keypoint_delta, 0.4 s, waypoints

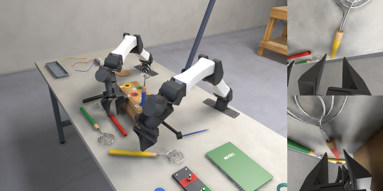R -116 646 847, 24 76 -60, 84 14 52, 48. L 34 616 616, -58 81 -6, -5 -11 -99, 50. Camera 676, 3 53 85, 100 -5 0

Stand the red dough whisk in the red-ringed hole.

R498514499507500504494498495 L500500500500499500500500500
